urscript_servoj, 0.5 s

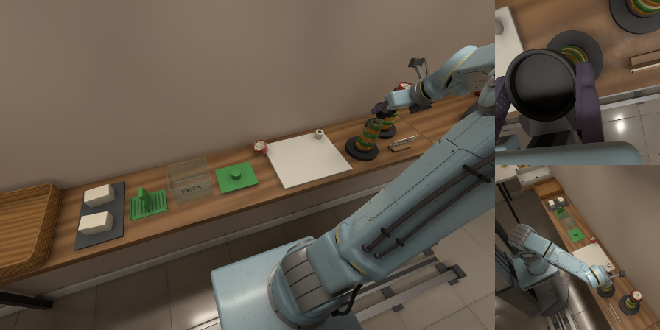R joints 88 23 35 99 5 49 103, 384 -431 182, 53 -5 -84, -9 -100 0, 56. Torso joints 471. Base. Camera 12 160 573, 60 -20 -78, -32 -95 0
servoj([1.5414, 0.4064, 0.6121, 1.7345, 0.0917, 0.8583, 1.7934])
rq_move(55)
set_torso([0.471])
set_base([0.000, 0.000, 0.0000])

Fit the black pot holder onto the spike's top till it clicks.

servoj([1.5386, 0.4178, 0.6086, 1.7520, 0.1046, 0.8278, 1.7893])
rq_move(97)
